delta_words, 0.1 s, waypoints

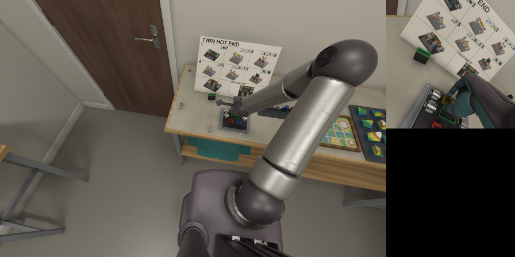R 226 749 511, 2 100 5, 25 -5 97, 6, tips 15 32 125, 16 61 127, 7 44 74, -9 41 66, -21 40 60. Base. Camera 791, 0 88 47, 100 0 0

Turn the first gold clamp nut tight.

R right 0 tipaway 0 open 4t501496500i499503500m500500499r500500499l499500499 B500500500
